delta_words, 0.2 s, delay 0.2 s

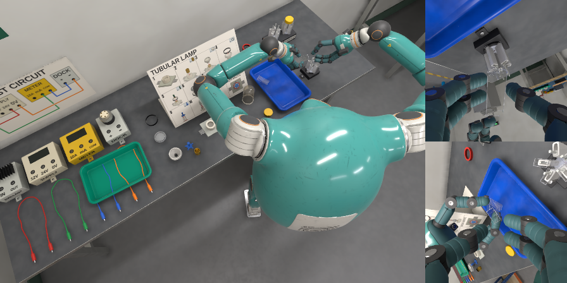R 412 874 766, -68 71 20, 67 70 -24, 18, tips 0 -18 145, 12 17 147, -12 17 147. L 349 919 784, 69 67 27, -5 -33 94, 21, tips 0 20 145, 12 -18 146, -12 -18 146. Base. Camera 1074, -4 92 39, 100 5 0

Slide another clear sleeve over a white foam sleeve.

R left 24 down 22 away 3 tipaway 3 ccw 3 tipleft 1 close 1t500500500i500500500m500500500 L right 0 tipaway 0 close 3t500498500i500502500m500502500
